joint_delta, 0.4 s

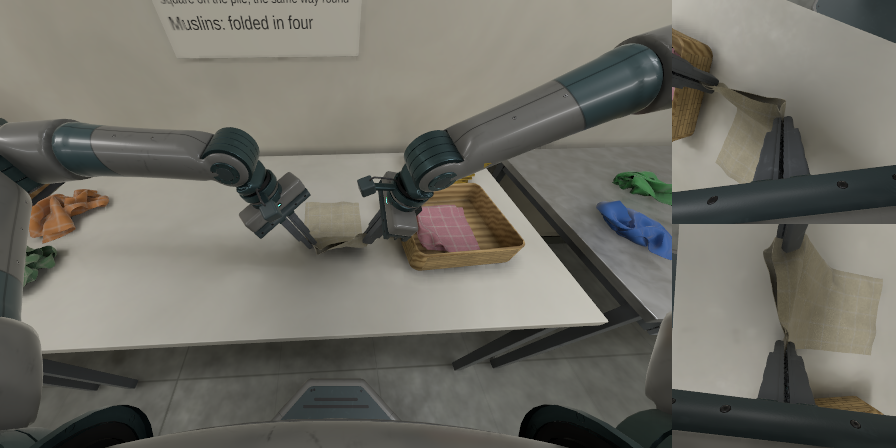R joints 119 32 -123 134 -99 49 11, 477 -79 130, 19 26 -95, 98 0 19, 2. L joints 94 41 -94 132 87 -65 -51, 464 64 133, 6 -38 -92, -59 73 -34, 2. Torso joints 652. Base. Head 0 49. Camera 134 0 574, 66 0 -75, 0 -100 0

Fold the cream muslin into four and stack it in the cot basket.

R540493523442639531392502 L517519528460567512535498 B500500500 E500499
